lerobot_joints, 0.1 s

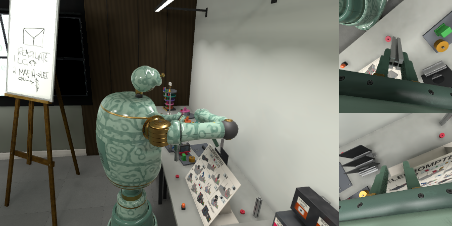R joints 97 26 -99 108 100 -115 -30, 506 -129 301, 43 -25 -87, -50 -86 0, 32. L joints 56 23 -68 118 113 -140 69, 348 64 207, 0 -1 -100, 93 37 0, 22. Torso joints 383. Base. Camera -352 -987 919, 48 81 -35, 87 -50 4
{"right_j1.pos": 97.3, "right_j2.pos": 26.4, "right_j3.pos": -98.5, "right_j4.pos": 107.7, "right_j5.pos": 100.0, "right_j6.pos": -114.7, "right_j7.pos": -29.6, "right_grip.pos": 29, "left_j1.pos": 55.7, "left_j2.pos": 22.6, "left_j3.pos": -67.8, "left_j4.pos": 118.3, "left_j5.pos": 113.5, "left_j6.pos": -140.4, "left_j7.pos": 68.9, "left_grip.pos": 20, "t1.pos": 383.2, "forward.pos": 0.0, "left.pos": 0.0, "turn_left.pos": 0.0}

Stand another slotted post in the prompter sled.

{"right_j1.pos": 97.3, "right_j2.pos": 26.4, "right_j3.pos": -98.6, "right_j4.pos": 107.7, "right_j5.pos": 100.0, "right_j6.pos": -114.8, "right_j7.pos": -29.6, "right_grip.pos": 29, "left_j1.pos": 56.3, "left_j2.pos": 30.7, "left_j3.pos": -63.5, "left_j4.pos": 120.4, "left_j5.pos": 117.0, "left_j6.pos": -140.0, "left_j7.pos": 59.5, "left_grip.pos": 0, "t1.pos": 383.5, "forward.pos": 0.0, "left.pos": 0.2, "turn_left.pos": 0.0}
